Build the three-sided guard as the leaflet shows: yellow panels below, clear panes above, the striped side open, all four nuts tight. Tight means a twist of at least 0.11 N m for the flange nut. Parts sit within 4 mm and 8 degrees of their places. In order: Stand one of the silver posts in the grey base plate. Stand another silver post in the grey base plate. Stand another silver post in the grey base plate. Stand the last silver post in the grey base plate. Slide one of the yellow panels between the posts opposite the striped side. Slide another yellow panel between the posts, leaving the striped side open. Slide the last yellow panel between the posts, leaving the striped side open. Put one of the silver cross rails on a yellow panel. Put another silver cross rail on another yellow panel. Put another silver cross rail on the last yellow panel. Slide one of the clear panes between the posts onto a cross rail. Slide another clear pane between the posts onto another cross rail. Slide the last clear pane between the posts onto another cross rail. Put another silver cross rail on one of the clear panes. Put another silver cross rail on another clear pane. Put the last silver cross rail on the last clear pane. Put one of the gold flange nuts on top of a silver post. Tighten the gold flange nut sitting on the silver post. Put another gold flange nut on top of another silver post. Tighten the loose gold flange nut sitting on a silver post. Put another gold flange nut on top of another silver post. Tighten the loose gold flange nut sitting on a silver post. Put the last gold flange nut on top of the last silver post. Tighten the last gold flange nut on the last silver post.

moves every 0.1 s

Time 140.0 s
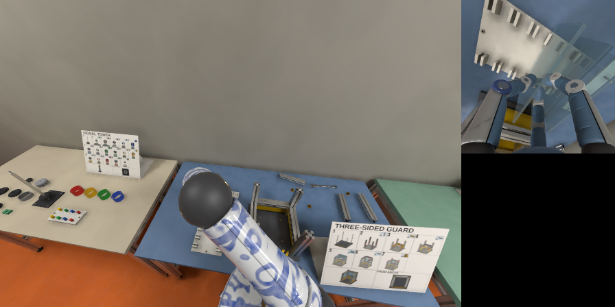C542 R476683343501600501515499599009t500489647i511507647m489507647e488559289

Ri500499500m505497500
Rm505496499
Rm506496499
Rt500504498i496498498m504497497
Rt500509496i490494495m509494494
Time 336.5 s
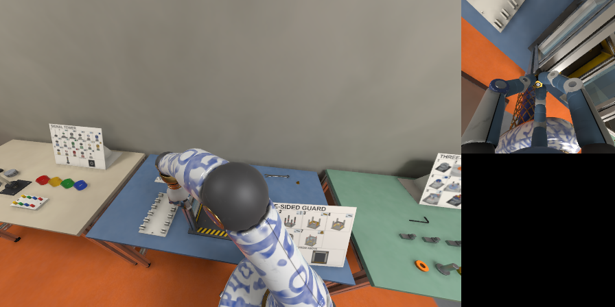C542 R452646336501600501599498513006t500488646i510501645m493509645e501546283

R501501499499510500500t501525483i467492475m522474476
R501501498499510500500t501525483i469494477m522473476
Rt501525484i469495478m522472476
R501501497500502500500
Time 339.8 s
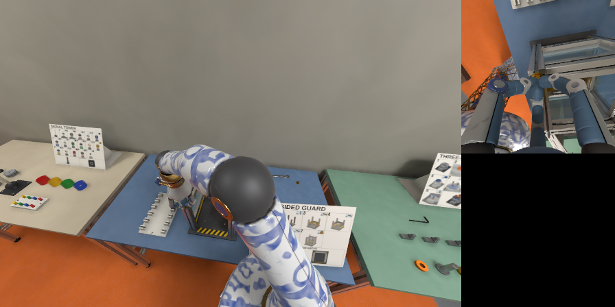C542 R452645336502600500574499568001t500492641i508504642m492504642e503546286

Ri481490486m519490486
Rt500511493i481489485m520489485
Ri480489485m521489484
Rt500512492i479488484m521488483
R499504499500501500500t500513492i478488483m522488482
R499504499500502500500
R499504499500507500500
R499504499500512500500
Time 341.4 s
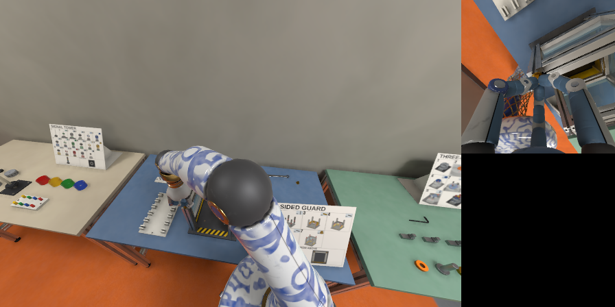C542 R452645336501600500592499539002t500492641i510503643m493506643e502546284

R499506500500511500500
R499506500500510499500
R499506500500510499500
R499506501500511500500
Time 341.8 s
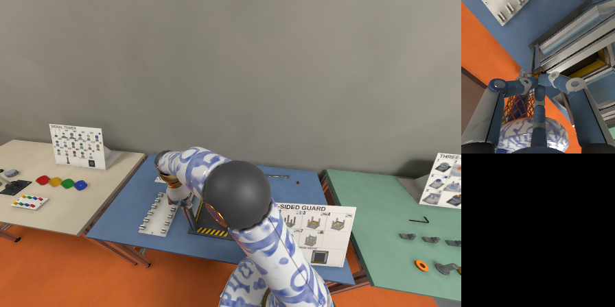C542 R452645336502600501596498527003t500492641i511503643m494507643e501546284

R499506501499511500500
R499506501499511500500
R499506501500511500500
R499507501500511500500
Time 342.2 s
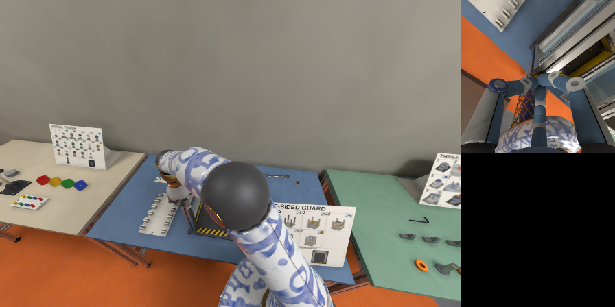C542 R451645336501600500599499513003t500492641i511502643m494508643e501546283

R500507501500511499500
R500507501500510499500
R500507501500507499500
hold
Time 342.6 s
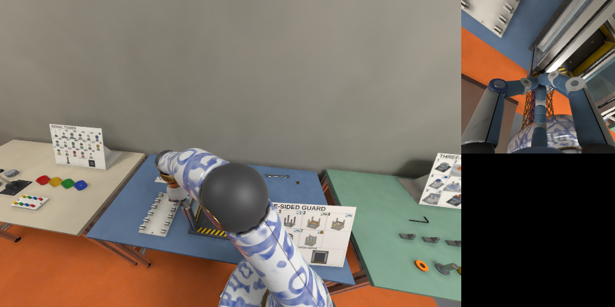C542 R452645336502600500600498501003t500492641i511501643m495509642e500546283

hold
R500505501i475490481m521484481
R500503501t500509495i480493487m516487487
Rt500498501i493500497m503495497
Rt500490505i504506503m491501503
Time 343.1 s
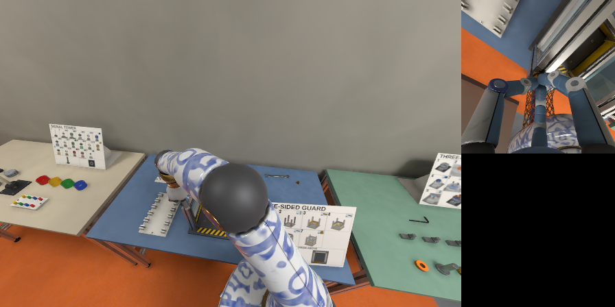C542 R452645336502600500600498500003t500492641i511501643m494509643e500546282

Rt500488506i507508504m489503504
Rt500486507i508509505m487503505
Rt500485507i505506503m492501503
Rt500496502i501502501m497499501
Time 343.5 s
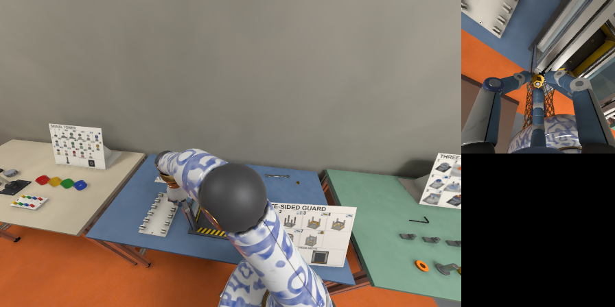C542 R452646336502600500600498500026t500477648i518510647m482510647e500546282

R500498500t500501499m500499500
R500491500t500504498
R500483500
R500475500
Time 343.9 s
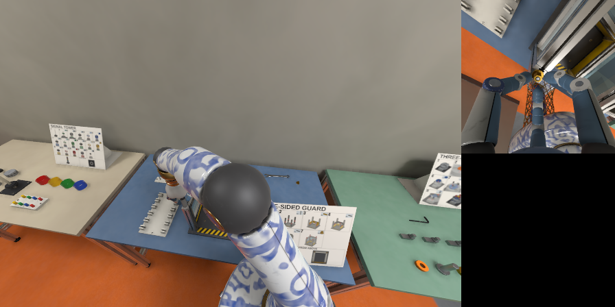C542 R452641336502600500600498499024t500480647i517510647m482510647e501545282

R500472500
R501475500m501500500
R501481500
R500490500
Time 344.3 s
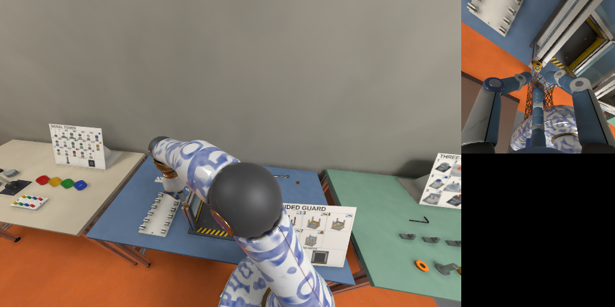C542 R452631336502600500600498499023t500480647i517510647m483510647e504543280

hold
hold
hold
B500499500
B502490500
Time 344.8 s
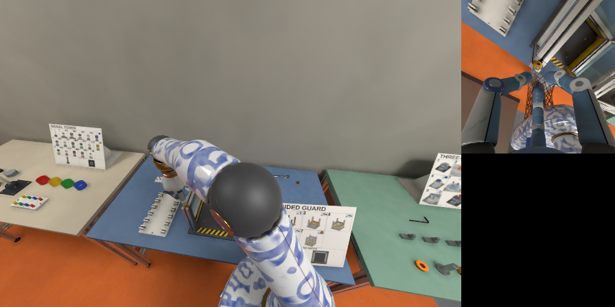C542 R452631336502600500600498499023t500480647i517510647m483510647e504543280

B505476500
B507466500
R503499500500500501500 B507466500
B505475500
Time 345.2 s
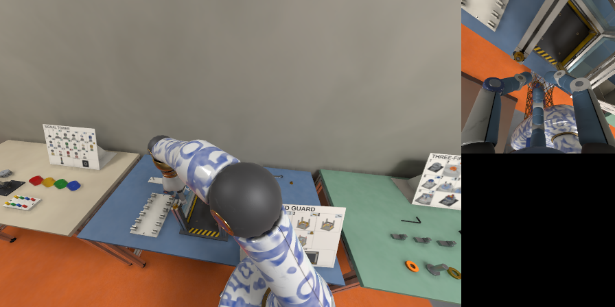C542 R451631336502600500600498499023t500480647i517510647m483510647e503543280

hold
hold
hold
hold
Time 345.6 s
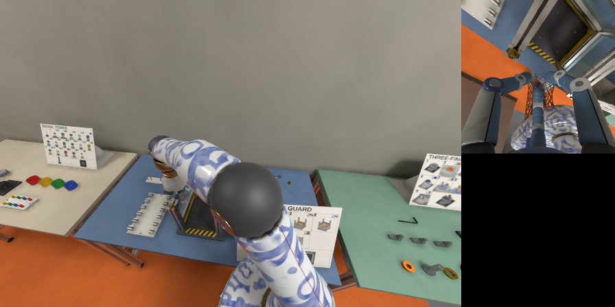C542 R452631336502600500600498499023t500480647i517510647m483510647e505543280

hold
hold
R507493504500497500500t500499500i501500500m499501500
R518487509500493500500t500497500i503501500m497502500
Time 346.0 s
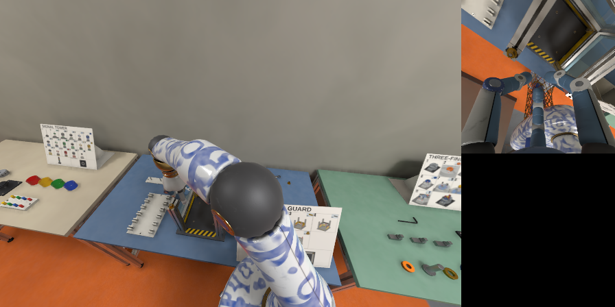C542 R453630337502600500600498501023t500480647i517510647m483510647e505543280

R533493516499489500500
R545504523499485500500
R552513527499480500500t500499500
R554518528500478500500
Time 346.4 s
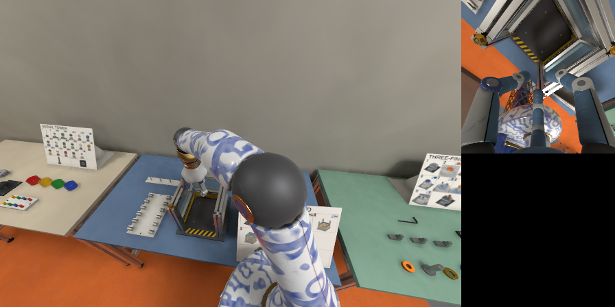C542 R470631345501600499597499523029t500477647i520511647m480512647e512540282

R555521528500476499500
R554521527499474499500
R554520527499472499500
R554520528500471499500
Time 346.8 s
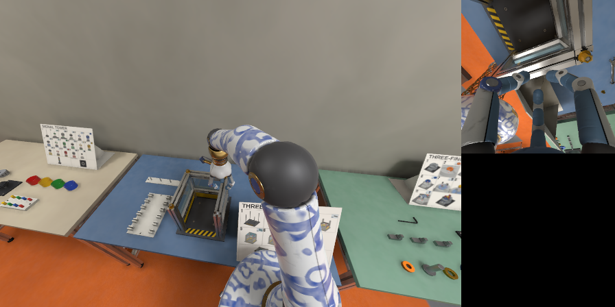C542 R493640357503600498582499557029t500477647i520511647m480512647e519541290

R554520527500471499500
R554521527500470499500
R554520528500469499500
R554520527500469499500
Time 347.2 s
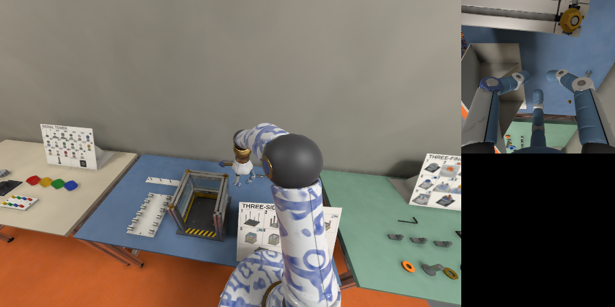C542 R516649369504600499550499587030t500477647i520511647m480512647e526545300

R554520527500468499500
R554521527501468499500
R554520528501468499500
R554520527501468498500
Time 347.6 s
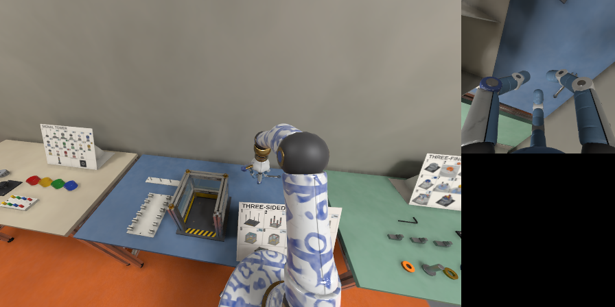C542 R539657380505600501505499600030t500477647i520511647m480512647e537552311

R554521527501469498500
R554521527501469499500
R554520528502470499500
R554520528502471499500
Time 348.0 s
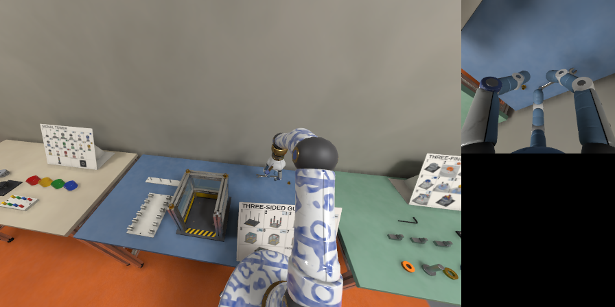C542 R563667392506600503461499592030t500477647i520511647m480512647e551562320

R553522527502472499500
R552526526502473499500
R549530525502474499500
R545535524502476499500
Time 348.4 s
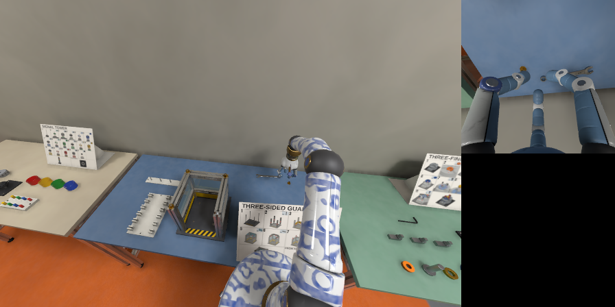C542 R585677403504600506428499569030t500477647i520511647m480512647e566580327

R538542520502479499500
R529545515502482500500
R517539510502487500500
R506528505501493499500
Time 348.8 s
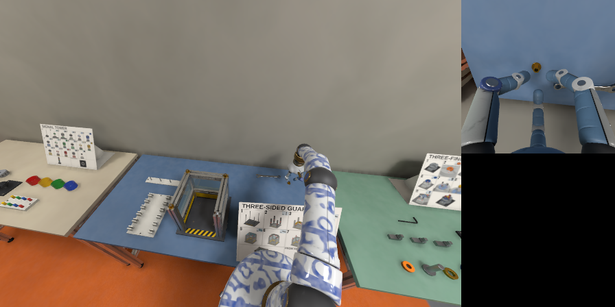C542 R598695409502600508412498548030t500477647i520511647m480512647e574603331

R501515502501497499500
hold
hold
hold
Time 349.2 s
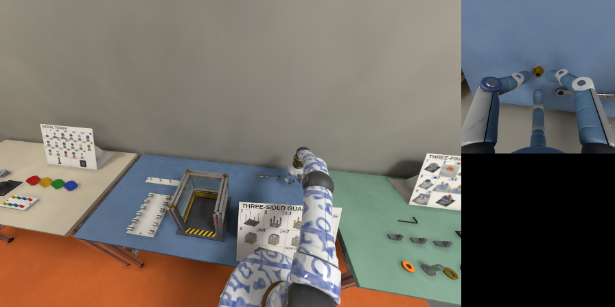C542 R598699410502600509411498545030t500477647i520511647m480512647e574607332

hold
hold
R500508501500501500500
R500516502t500503500i496498500m503498500
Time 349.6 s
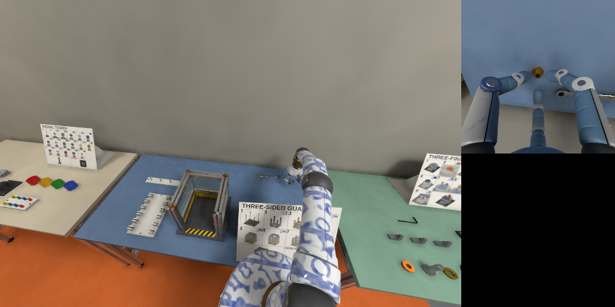C542 R598701410502600509411498546029t500477647i520511647m480512647e574608332

R500519502t500505500i494497500m505497500
R500516501t500505500
R500510501t500505500i494497499m505497499
Rt500505500i494497499m505497499
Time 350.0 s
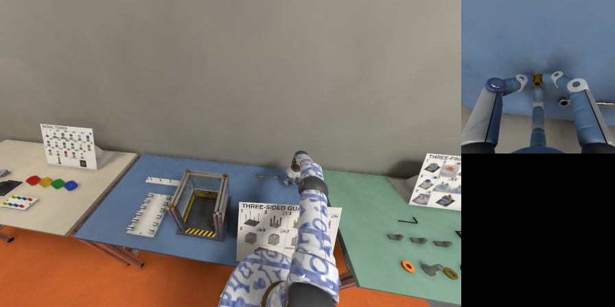C542 R598706410502600509411498546016t500483647i513507647m486508647e573615333

Rt500505500m505497500
Rt500505500i496498500m504497500
Rt500501500i499500500m502499500
R500501500t500505497i494496496m506496496
Rt500509494i488493492m512493492
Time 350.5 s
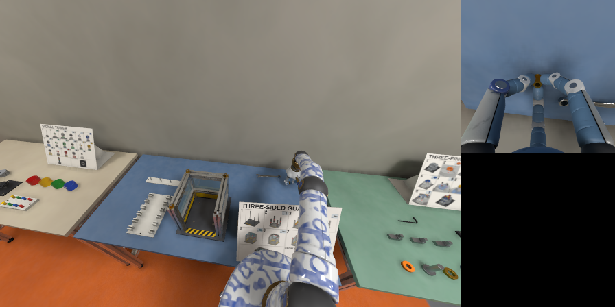C542 R598706410502600509411498546009t500486647i511506647m489507647e573615333

R500500500t500513493i484491490m516491489
R500494500
R500488500
R500485500t500511495
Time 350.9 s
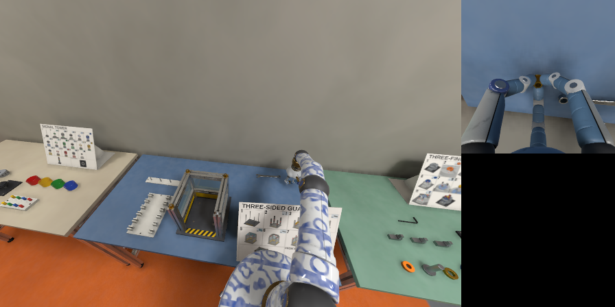C542 R598704410502600509411498546008t500488646i510506646m490507646e573613333

R500485500i484491490
R500491499500501500500
hold
hold
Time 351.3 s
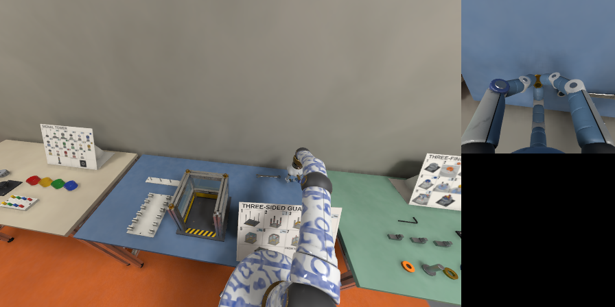C542 R598700410503600509412498547008t500488646i511506646m490507646e573609332

R500500500
hold
R499498499500499500500
R493490495500495500500
